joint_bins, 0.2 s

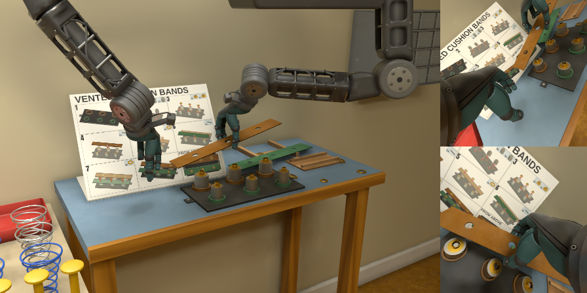R joints -11 10 -66 106 -38 -72 60, 241 79 122, 2 -1 -100, 98 17 2, 52, tips 15 12 125, 24 80 126, 6 78 125, -10 41 60. L joints -12 87 -81 125 -64 -42 121, 111 332 110, -1 -1 -100, -94 34 0, 51, tips 15 -14 125, 24 -80 125, 7 -80 125, -10 -40 66. Torso joints 635. Base. Camera -888 511 500, 89 -32 -31, -34 -94 0

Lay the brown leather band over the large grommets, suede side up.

131 129 126 118 127 136 136 99 128 128 128 128 128 128 128 128 128 128 128 128 128 128 128 128 128 128 128 135 128 128 128 128 128 128 128 128 128 128 128 128 128 128 128 128
